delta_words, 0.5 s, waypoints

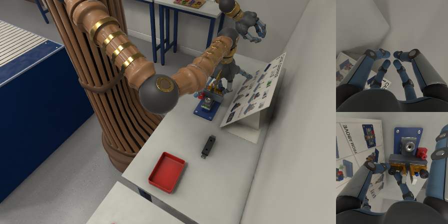R 274 686 709, 15 99 4, -28 0 96, 21, tips 0 -20 179, 142 0 161, 0 21 180, -146 0 157. L 531 607 1054, 79 60 -8, 32 -29 90, 19, tips 0 19 179, 20 0 179, 0 -19 179, -19 0 179. Base. Camera 845, 0 78 63, 100 0 0

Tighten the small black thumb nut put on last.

R right 1 down 1 cw 22 close 17t500509495i493500506m499484491r510500507 L right 0t500501500i500501500m500500500r500500500 B500500500
